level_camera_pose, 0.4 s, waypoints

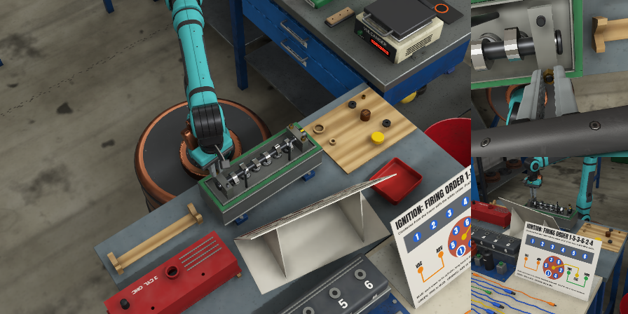R -154 1390 953, 0 100 0, -76 0 -65, 12. Camera 1553, -6 81 58, 100 7 0
R462848488500600500424500435012

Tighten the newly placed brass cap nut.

R462848488500600500423500436026
